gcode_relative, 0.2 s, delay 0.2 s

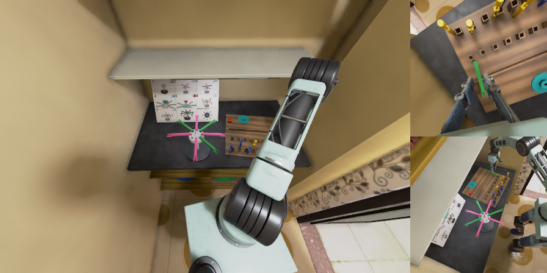R 445 -469 96, 0 0 -100, 45 89 0, 28. Camera -8 118 753, 59 -13 -80, -22 -98 0

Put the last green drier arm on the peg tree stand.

G4 P0
